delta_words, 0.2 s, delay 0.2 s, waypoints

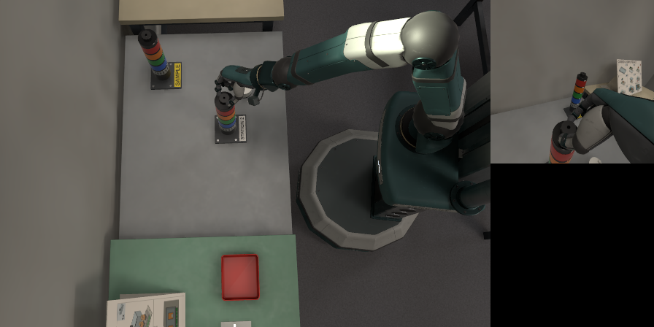R -61 1183 454, -36 87 -33, -68 0 73, 14, tips 15 26 124, 16 65 125, 6 45 62. Base. Camera 1478, 0 98 22, 100 0 0

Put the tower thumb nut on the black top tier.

R down 4 tipaway 0 open 4t501496500i500503500m500500501 B500500500
